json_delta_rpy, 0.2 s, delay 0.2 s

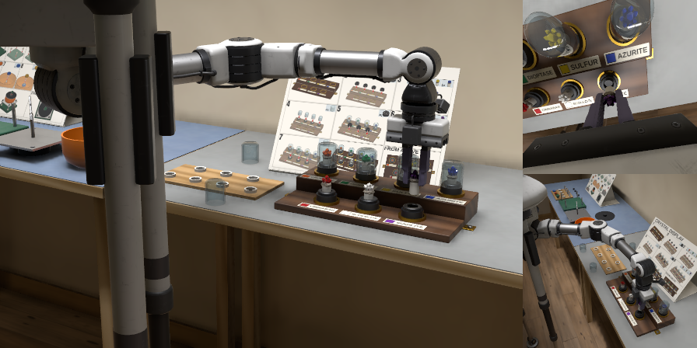R 300 -651 900, 0 -1 -100, -51 -86 1, 21. Base. Camera -1148 -323 1355, 96 -2 -29, -2 -100 0

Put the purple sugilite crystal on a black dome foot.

{"arm": {"position": {"x": 2.7, "y": 0.8, "z": -18.4}, "grip": 0.14}}
